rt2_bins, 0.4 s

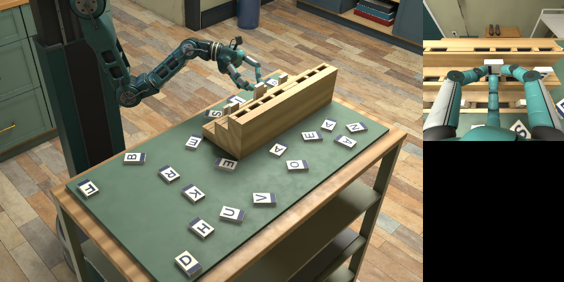R 462 325 996, 90 6 -42, -16 -88 -45, 15, tips 0 -21 153, 22 13 154, -1 0 143. Base. Camera 1337 -547 1776, -60 49 -63, 63 78 0

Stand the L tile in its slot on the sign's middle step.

0 127 128 119 127 127 128 254 128 128 128 128 128 128 128 128 128 128 128 128
